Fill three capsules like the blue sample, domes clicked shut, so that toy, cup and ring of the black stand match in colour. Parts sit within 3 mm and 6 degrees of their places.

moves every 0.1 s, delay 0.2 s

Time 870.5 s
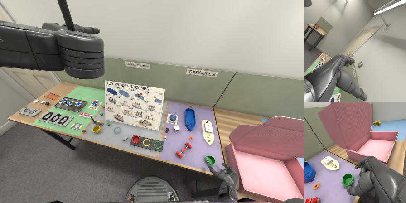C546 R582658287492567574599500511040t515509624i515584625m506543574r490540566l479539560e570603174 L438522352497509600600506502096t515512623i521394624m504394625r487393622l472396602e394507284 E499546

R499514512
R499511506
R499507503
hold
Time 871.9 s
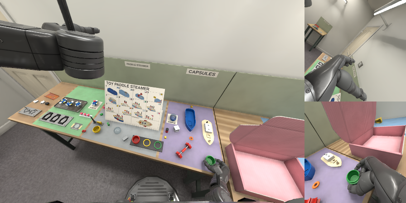C546 R581666294492567573599500510031t515514624i515577625m506543574r490540566l479539560e569613182 L438522351497509600600506502096t515512623i521394624m504394625r487393622l472396602e394506284 E499546

Rt501512498i501490498m500500497r500500497l501500497
Rm500500497r500500497
R501497501t500512498i501488498m500500497r500500497l501501497
R501491501t500512499m500500497r500500497
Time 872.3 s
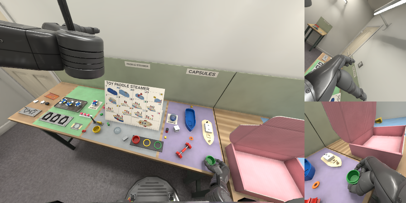C546 R581666294492567573599500510029t515516624i515576625m506543572r490540564l479539558e569613182 L438522352497509600600506502096t515512623i521394624m504394625r487393622l472396602e394506284 E499546

R498483501500499500500m500500497r500500497l500500498
R494475503500497500500m500500497r500500497l500500498e510493497
R486475506500493500500e515494499
R475481510500488500500m500500497r500501497l500501498e516497503
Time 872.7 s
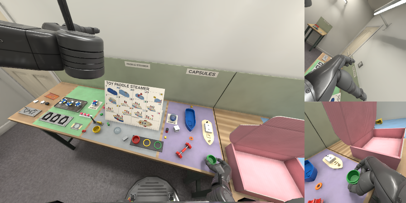C546 R580661294491567573599500511028t515516624i514576625m506543568r490540560l479539555e570612181 L438522351497509600600506502096t515512623i521394624m504394625r487393622l472396602e394507284 E499546

R467487513500484500500e517500507
R464490514500482500500m500500497l500501498e518502510
R463491514500482500500e518505513
R462491514500482501500m500501498r499501499l500501499e518507517
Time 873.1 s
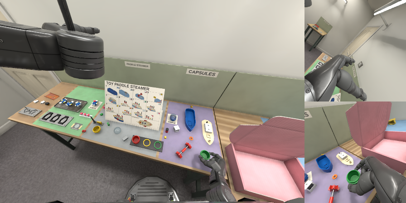C546 R568653299477568570595500531028t515516624i514576625m506543565r490541557l479540552e576611183 L438522352497509600600506502096t515512623i521394624m504394625r487393622l472396602e394507284 E499546

R462491514500483501500e518508520
R462491513500483500500e517510523
R462493513500482500500m500501500r500502499e516511526
R462494514500482500500e515512530
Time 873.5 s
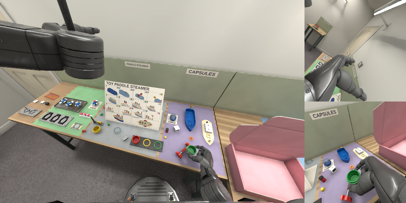C546 R550650304460567562584500554029t515516624i514576625m506544563r490542556l478541551e584614190 L438522351497509600600506502096t515512623i521394624m504394625r487393622l472396602e394507284 E499546

R463497515500482500500e514512533
R464501515500482501500e513512535
R467505514500483501500e511511535
R470509514500483500500
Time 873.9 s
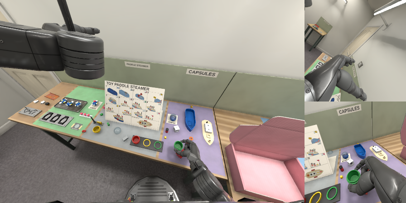C546 R533648310445568549566500575029t515516624i514576625m506545563r490543556l478542551e590620203 L438522351497509600600506502096t515512623i521394624m504394625r487393622l472396602e394507284 E499546

R475510513500485500500
R480509511500488500500
R486507507499492500500
R491505504499495500500
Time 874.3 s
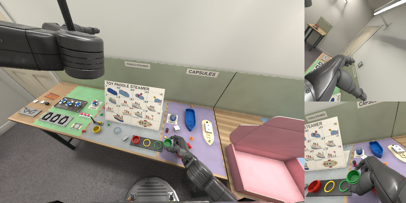C546 R520652315435567535547500588029t515516624i514576625m506545563r490543556l478542551e594624217 L438522351497509600600506502096t515512623i521394624m504394625r487393622l472396602e394507284 E499546

R495502503
hold
hold
hold
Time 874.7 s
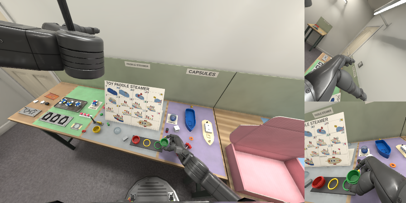C546 R516654316433568530541500591029t515516624i514576625m506545563r490543556l478542551e594625223 L438522351497509600600506502096t515512623i521394624m504394625r487393622l472396602e394506284 E499546

hold
Rt499512498
R501500499
hold
R500499500
hold
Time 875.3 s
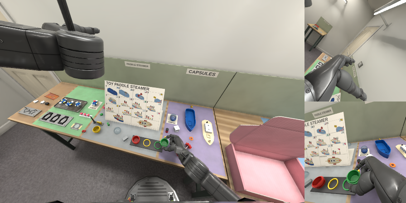C546 R517654316433568530541500591029t514516624i514576625m506545563r490543556l478542551e594625223 L438522351497509600600506502096t515512623i521394624m504394625r487393622l472396602e394507284 E499546

hold
R491505502
R483510504
R479514504
R480516504e481510504
